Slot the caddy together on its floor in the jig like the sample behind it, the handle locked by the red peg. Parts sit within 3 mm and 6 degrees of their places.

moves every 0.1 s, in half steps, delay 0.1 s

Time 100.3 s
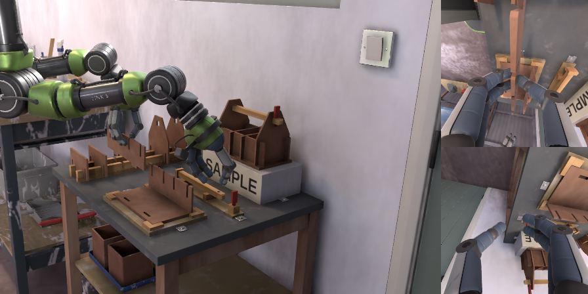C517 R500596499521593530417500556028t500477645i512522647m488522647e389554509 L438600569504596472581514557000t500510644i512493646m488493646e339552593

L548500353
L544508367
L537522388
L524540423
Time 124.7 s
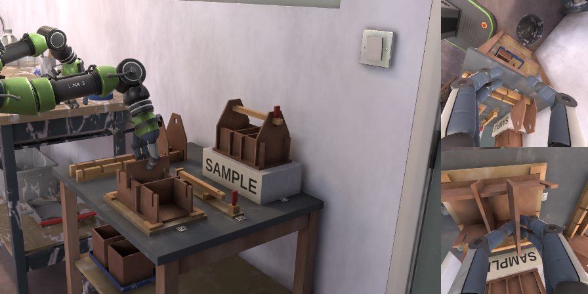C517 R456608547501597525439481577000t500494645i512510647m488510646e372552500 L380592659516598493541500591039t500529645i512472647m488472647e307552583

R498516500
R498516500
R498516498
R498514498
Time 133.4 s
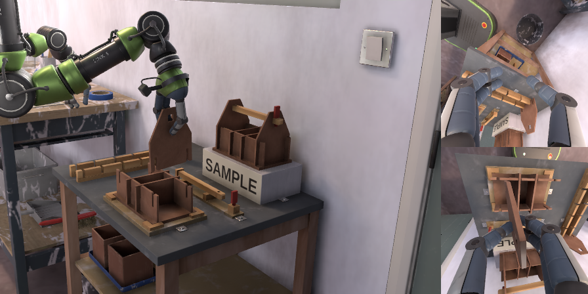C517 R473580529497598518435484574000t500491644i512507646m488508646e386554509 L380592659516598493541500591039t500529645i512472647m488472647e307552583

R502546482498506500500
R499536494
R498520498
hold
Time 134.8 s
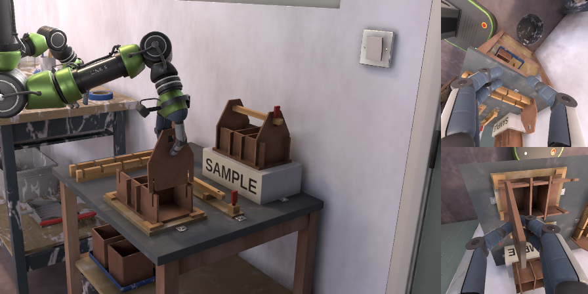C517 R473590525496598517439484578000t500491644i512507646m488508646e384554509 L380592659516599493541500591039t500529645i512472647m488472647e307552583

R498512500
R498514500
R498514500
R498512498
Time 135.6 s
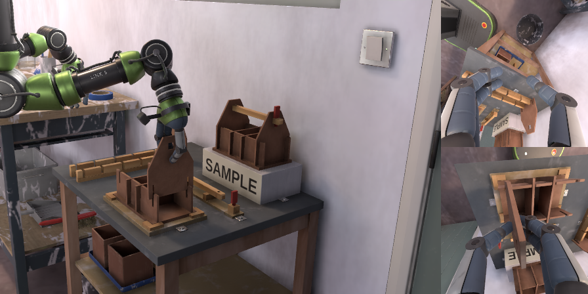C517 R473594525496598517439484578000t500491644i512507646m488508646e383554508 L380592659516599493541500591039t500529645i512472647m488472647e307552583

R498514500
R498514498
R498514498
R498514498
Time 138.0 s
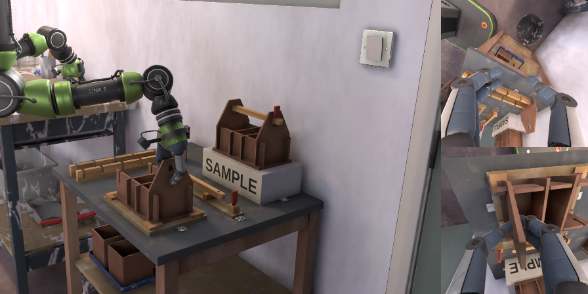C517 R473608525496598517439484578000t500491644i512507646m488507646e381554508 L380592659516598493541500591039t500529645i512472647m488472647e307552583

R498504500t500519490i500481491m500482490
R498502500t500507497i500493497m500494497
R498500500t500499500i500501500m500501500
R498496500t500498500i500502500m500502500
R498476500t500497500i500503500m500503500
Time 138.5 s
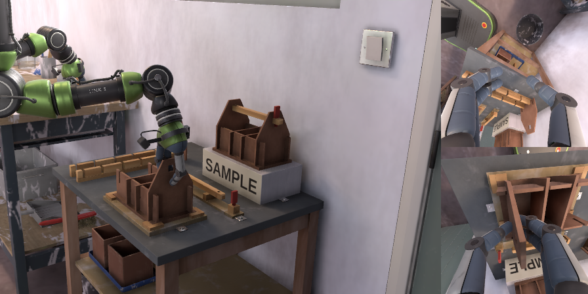C517 R473608525496598517439484578004t500489645i512509647m488509647e381554508 L380592659516599493541500591039t500529645i512472647m488472647e307552583

R498448500t500496500i500504500m500503500
R499406506500498498500t500488500i500512500m500512500
R497380520500492498500t500490500
R496390562502478498500
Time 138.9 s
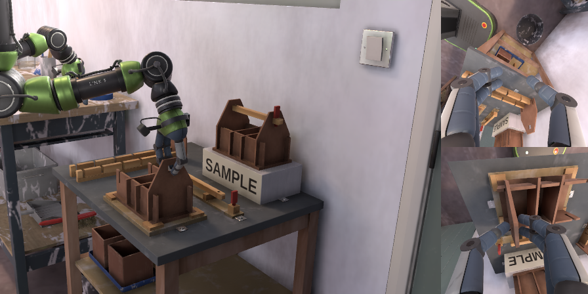C517 R473595527497598517438484577022t500479645i512519647m488518646e382554508 L380592659516599493541500591039t500529645i512472647m488472647e307552583

R492422606506462501500t500498501
R491458640508448501500
R490482654508442499500
R488496662510440499500
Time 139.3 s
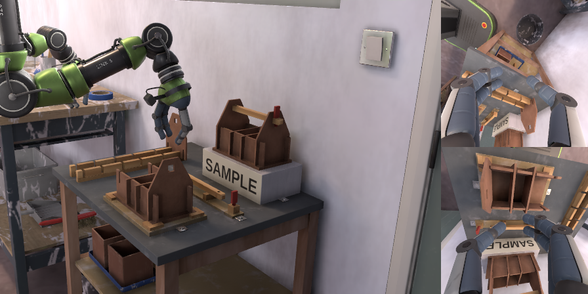C517 R472585544493598519422483561028t500477646i512522647m488522646e387554510 L380592659516599493541500591039t500529645i512472647m488472647e307552583

R488500664510440499500
R488500664510440499500
R490500664510440499500
R490500664510440497500
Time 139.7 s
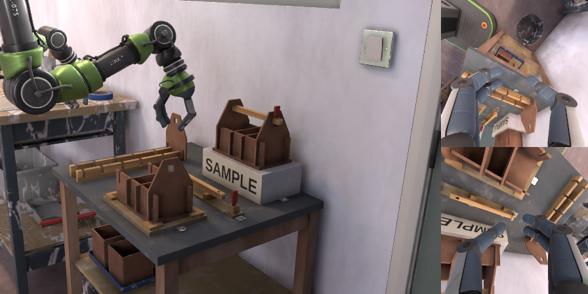C517 R470585576485597519405481524028t500477646i512522647m488522646e397553518 L380592659516599493541500591039t500529645i512472647m488472647e307552583

R490500664512440498500
R490500664512440498500
R490500664510440499500
R490498664510440499500
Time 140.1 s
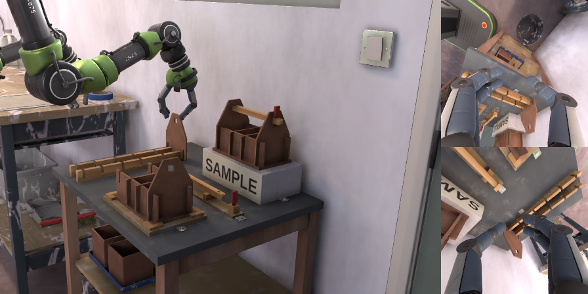C517 R468585602480596518402481492028t500477646i512522647m488522646e404550527 L380592659516599493541500591039t500529645i512472647m488472647e307552583

R490498664510440499500
R490500662510440497500
R491502654510444497500
R492512634510452497500
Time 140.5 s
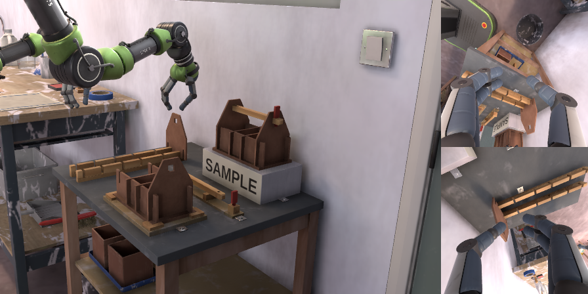C517 R466585634474595514414483452028t500477646i512522647m488522646e415541548 L380592659516599493541500591039t500529645i512472647m488472647e307552583

R494522606508462499500
R497530566506476499500
R500530532504488499500
R501522508
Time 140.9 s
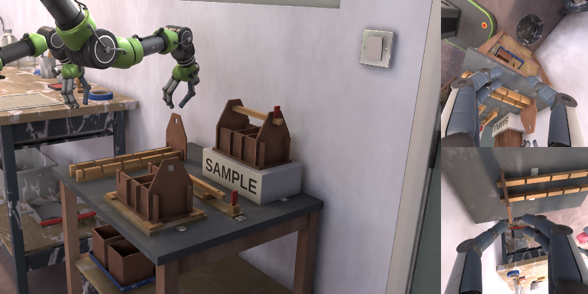C517 R466589648472595512424485437028t500477646i512522647m488522646e420533559 L380592659516598493541500591039t500529645i512472647m488472647e307552583

R500512500502498500500
hold
hold
hold
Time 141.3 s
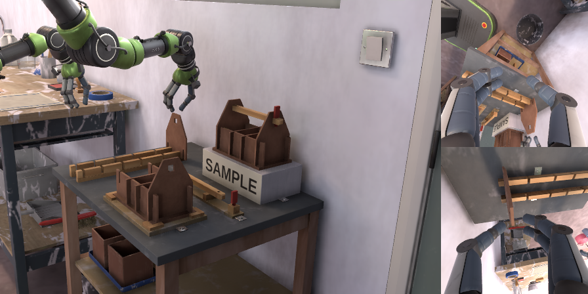C517 R466591649471595512424485436028t500477646i512522647m488522646e420533559 L380592659516598493541500591039t500529645i512472647m488472647e307552583

R500516498t500505500i500495500m500496500
R500534498t500506500m500495500
R499552496t500506500i500495500
R499560496t500506500i500495500m500495500
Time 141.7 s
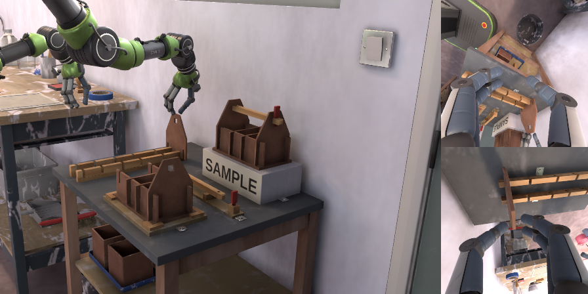C517 R466596649471595512424485436019t500482646i512518647m488518646e420532559 L380592659516598493541500591039t500529645i512472647m488472647e307552583

R499564496t500506500i500495500m500495500
R501564496t500506500i500495500m500495500
R501554496t500506500i500494500m500495500
R500540498t500506500i500494500m500495500
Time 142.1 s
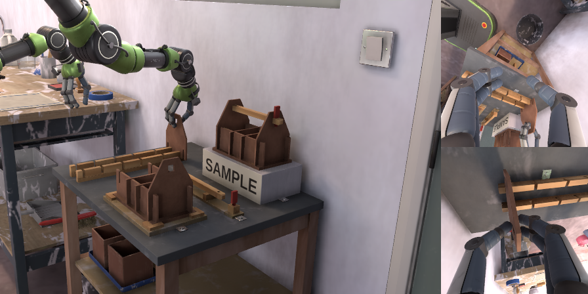C517 R466607648471595512424485436006t500489646i512512647m488512647e421531561 L380592659516598493541500591039t500529645i512472647m488472647e307552583

R500522498t500506500i500494500m500495500
Rt500502499i500498499m500499500
Rt500512493i500490495m500491496
R499498496t500522486i500481490m500483491
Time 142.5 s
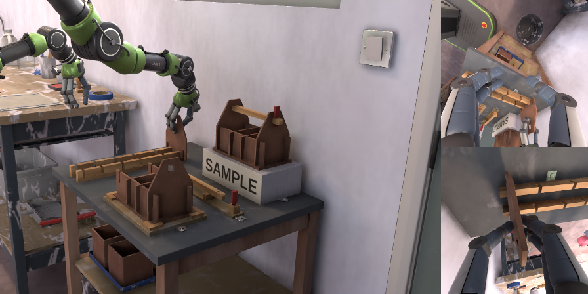C517 R466610649471595512424485437002t500492646i512510647m488511647e422530562 L380592659516598493541500591039t500529645i512472647m488472647e307552583

R498478498502500500500t500528481i500476487m500477488
R498450498i500476487
R498408498t500526483
R499376494500502500500t500526484
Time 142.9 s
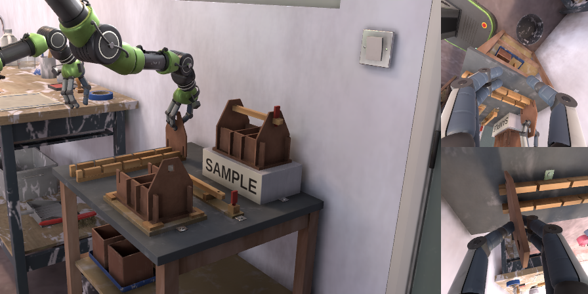C517 R466603649471595513424486436000t500494644i512510647m488510646e420532559 L380592659516598493541500591039t500529645i512472647m488472647e307552583

R495358479500510500500
R490362456500520500500
R479400416500540500500
R471442381500558502500
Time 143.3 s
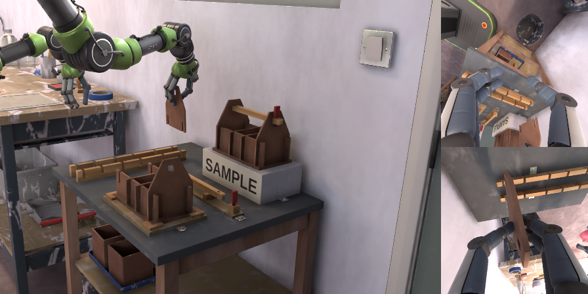C517 R465580643474595517417487445000t500494644i512510647m488510646e416538553 L380592659516598493541500591039t500529645i512472647m488472647e307552583

R464478358500570502500
R464492350500576502500
R464498348498576502500
R464500350498576502500
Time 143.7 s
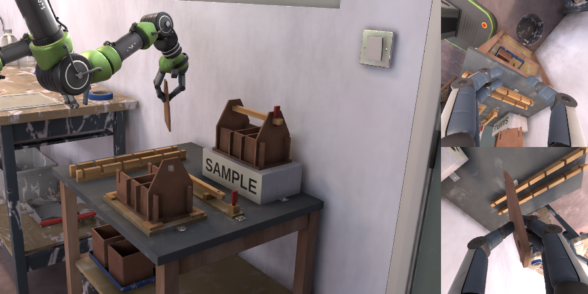C517 R459577618483595527402486485000t500494644i512510647m488510646e404549533 L380592659516598493541500591039t500529645i512472647m488472647e307552583

R463502352498576500500
R463502352498576500500
R463500352498576500500
R463500352500576502500
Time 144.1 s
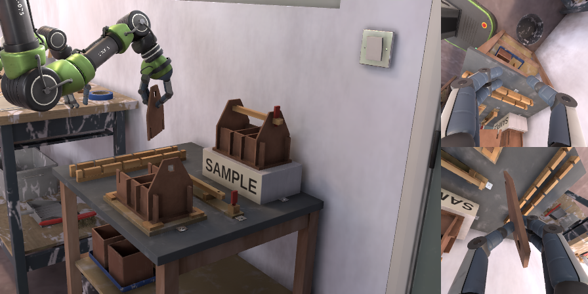C517 R453577592496595531406486530000t500494644i512510647m488510646e391554515 L380592659516598493541500591039t500529645i512472647m488472647e307552583

R465500356500572502500t500525485m500477488
R466504364498568500500
R471514383498560500500
R477526404498550500500
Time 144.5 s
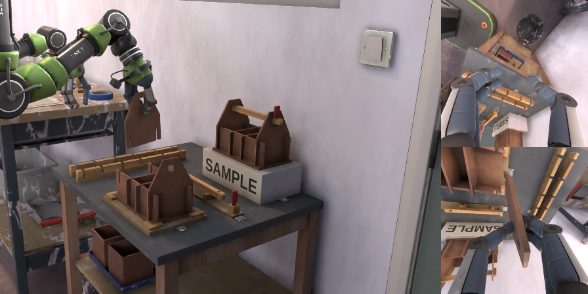C517 R448578569509595531426486566000t500494644i512510647m488510646e380553500 L380592659516598493541500591039t500529645i512472647m488472647e307552583

R484540437498532500500
R488550466498518502500
R496546485
R499536496
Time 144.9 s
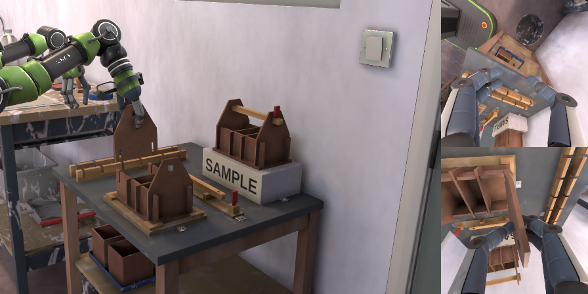C517 R446584561513595529436486576000t500494644i512510647m488510646e375552495 L380592659516598493541500591039t500529645i512472647m488472647e307552583

R498520498
hold
hold
hold
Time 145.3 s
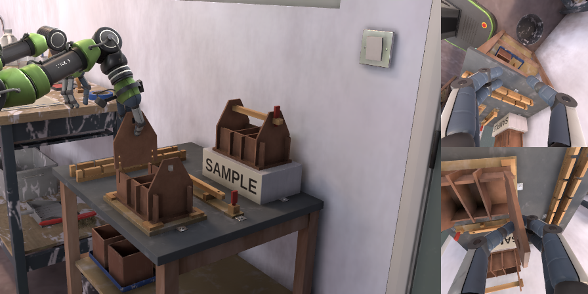C517 R446588561513595528437486576000t500494644i512510647m488510646e374551494 L380592659516598493541500591039t500529645i512472647m488472647e307552583

hold
R500500498502500500500
R500504498
R501506496504500503500
R501506496t500524486i500475487m500476487
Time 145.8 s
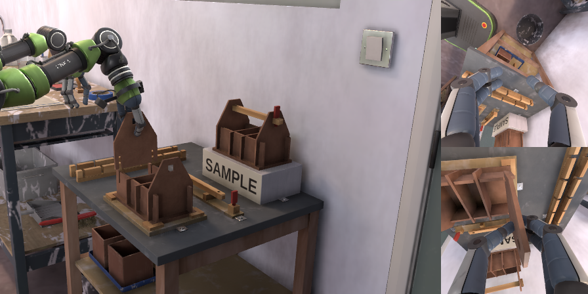C517 R446589560512595529437485576000t500494644i512510647m488510646e373551493 L380592659516599493541500591039t500529645i512472647m488472647e307552583

R501508496504500503500
R500510498
R498512498
R498514500
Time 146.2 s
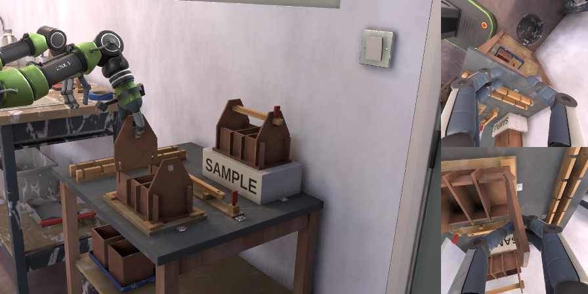C517 R446591560511595531437483576000t500493644i512510647m488510646e372551493 L380592659516598493541500591039t500529645i512472647m488472647e307552583

R498514500
R498512500
R498512498
R498514498
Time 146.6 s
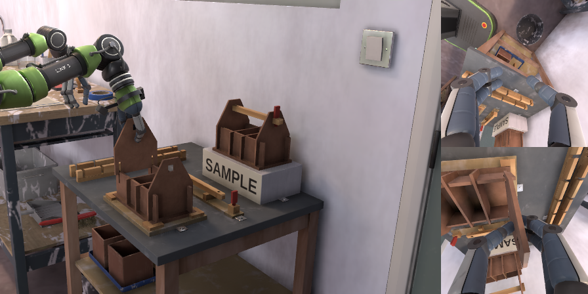C517 R446593560511595531437483576000t500493644i512510647m488510646e372551493 L380592659516598493541500591039t500529645i512472647m488472647e307552583

R498516498
R498516500
R500516500
R500514500
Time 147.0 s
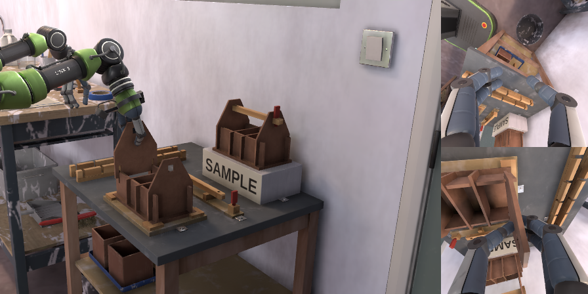C517 R446595560511595531437483576000t500493644i512510647m488510646e372551493 L380592659516598493541500591039t500529645i512472647m488472647e307552583

R500514498
R498514498
R498514498
R498514498
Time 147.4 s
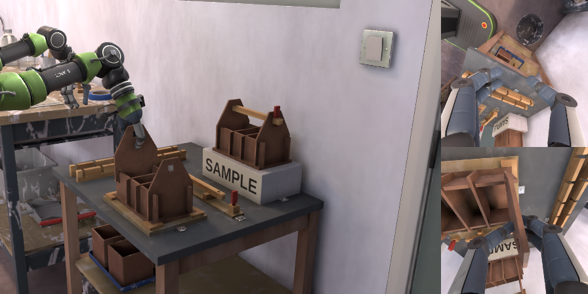C517 R446598560511595531437483576000t500493644i512510647m488510646e372551492 L380592659516598493541500591039t500529645i512472647m488472647e307552583

R498516500
R500516500
R500514500
R500514498
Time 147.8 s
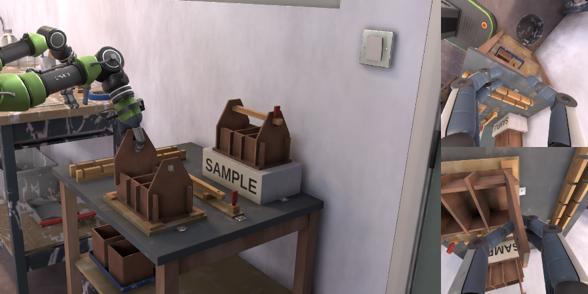C517 R446600560511594531437483576000t500493644i512510647m488510646e372551492 L380592659516598493541500591039t500529645i512472647m488472647e307552583

R496516497
R498518498
R498516498
R500516498
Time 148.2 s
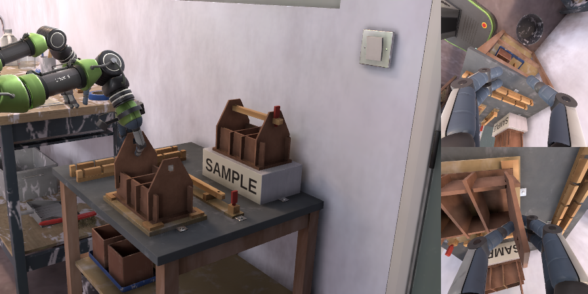C517 R446603560511595531437483576000t500493644i512510647m488510646e372551492 L380592659516598493541500591039t500529645i512472647m488472647e307552583

R498514500
R498514500
R498514500
R500516498t500523487i500475486m500476486
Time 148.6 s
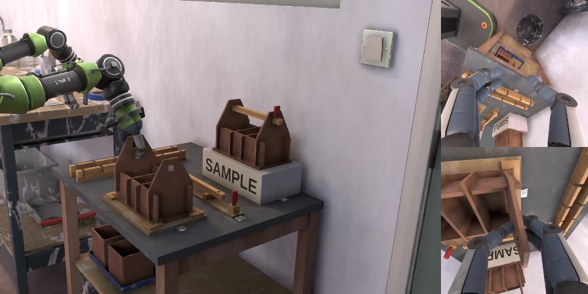C517 R446605560511595531437483576000t500493644i512510647m488510646e371551492 L380592659516598493541500591039t500529645i512472647m488472647e307552583

R500516498
R498516498
R498516498
R498514498
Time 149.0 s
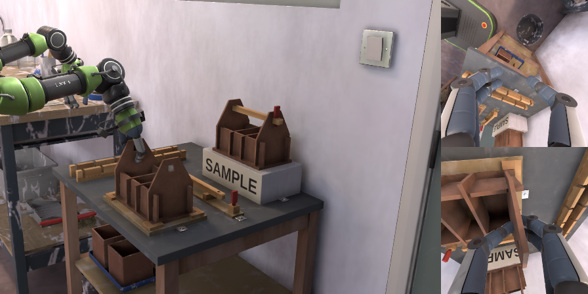C517 R446607560511594531437483576000t500493644i512509646m488510646e371551492 L380592659516598493541500591039t500529645i512472647m488472647e307552583

R498512498
hold
hold
R498506498t500518491i500481491m500482491 L514490488498502500500
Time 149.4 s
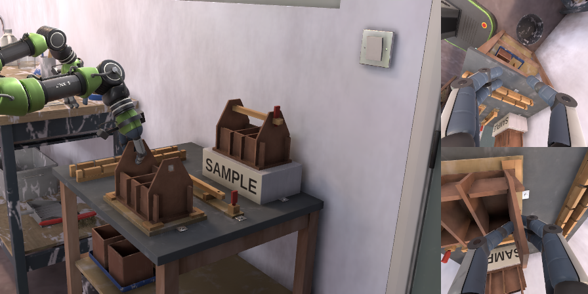C517 R446608560512594531437483576000t500493644i512509646m488510646e371551492 L380592659516598493541500591039t500529645i512472647m488472647e307552583

R500502500500500500500t500506497i500493497m500493497 L533480476498504498500
R500500500t500499500i500501500m500501500 L567480452496508497500
R500496500t500498500i500502500m500502500 L594486432497512496500
R500476500t500497500i500503500m500503500 L616492415495514495500
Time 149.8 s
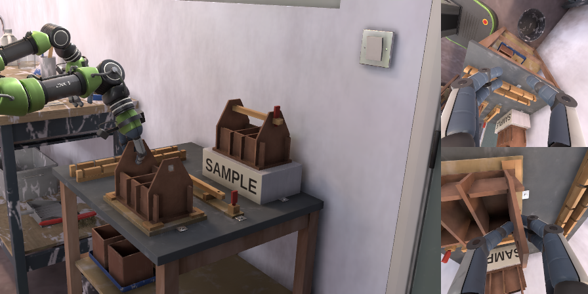C517 R446608560511594531437483576004t500491645i512512647m488512646e371551492 L390589652517598491545501589039t500529645i512472647m488472647e308552587

R500450498t500496500i500503500m500503500 L623496408495516495500
R504410497t500490500i500507500m500508500 L628498406493516493500
R515384494502504500500i500506500m500505500 L628500406493516493500
R553392483506514503500 L628498406493516493500
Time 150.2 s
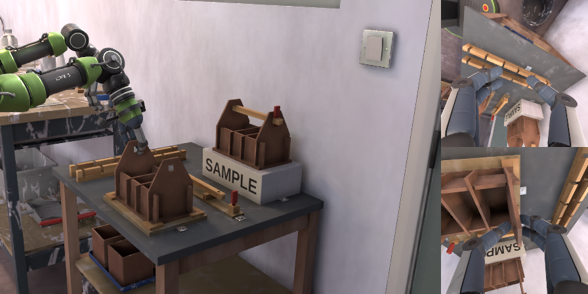C517 R447595560512594531438483576018t500482645i512517647m488518646e372551493 L412589636518597486553502585039t500529645i512472647m488472647e315554595

R593420468507524505500 L628498406493516493500
R627456454511532510500m500501500 L628498406493516493500
R644480451513536510500t500500501 L628500406493516495500
R650494447513538510500 L628500406493516495500
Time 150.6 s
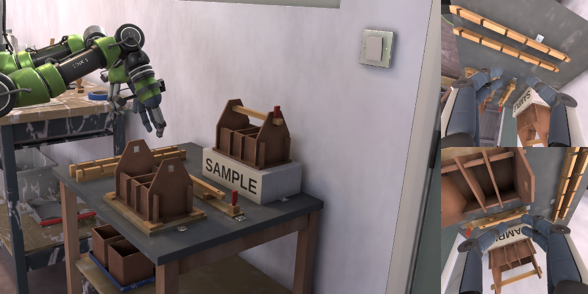C517 R467585554513593535452475584022t500480645i512519647m488519646e381554506 L435589620520596481561503579039t500529645i512472647m488472647e330553600

R650498447511540510500 L628498406493514493500
R649498445511540510500 L628498406493514493500
R646498447511540508500 L626500406493516493500
R642506448511538508500 L619510411495516493500
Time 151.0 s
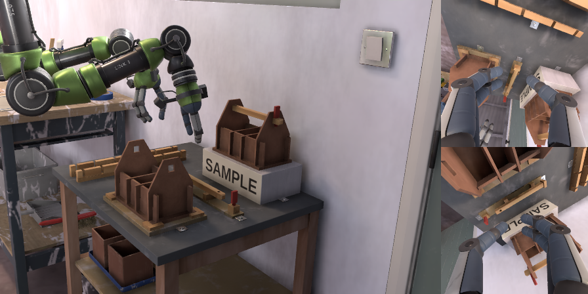C517 R494585545515591538475466591022t500480646i512519647m488519646e402553514 L458589603521595475568504573039t500529645i512472647m488472647e349549599

R631518453511534508500 L606524419495514493500
R600542465509526505500 L576548444
R563564478506518503500 L547568466497506496500
R528578490 L518580486498502498500
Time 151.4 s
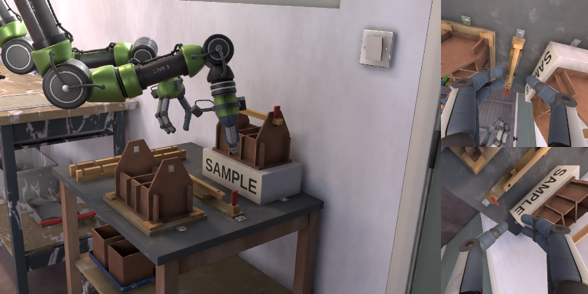C517 R512590539518589541491460591022t500480646i512519647m488519646e416549516 L473595592521594472573504568039t500529645i512472647m488472647e360545597

R506578497 L502580498
R498576500 L496578501
R496574501 L496574501
R498562500 L496562501
